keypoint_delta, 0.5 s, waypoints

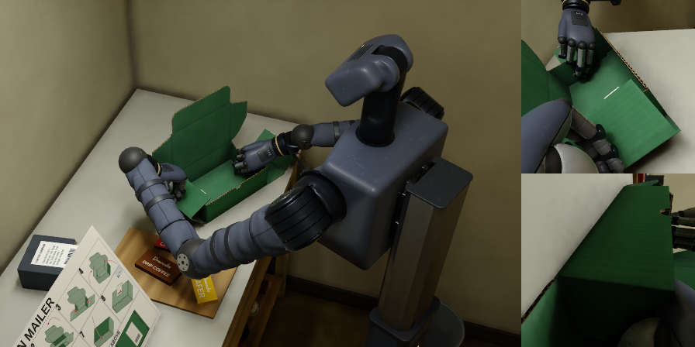R -6 1462 1613, -57 63 52, -69 -3 -72, 0, tips 14 40 123, 25 53 126, 6 50 125, -10 43 56, -22 42 51. L -178 1419 1418, 1 100 2, -74 2 -67, 0, tips 14 -33 125, 21 -41 119, 5 -41 119, -10 -41 62, -21 -40 56. Base. Camera 1486, 3 68 73, 100 -4 0

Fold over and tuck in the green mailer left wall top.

R503513503497498499498498499t506535481i494480490m498484490r500500500l501500500 L492496485513501510511499510t500495499i503485506m501486506r500500503l501501504 B500500500
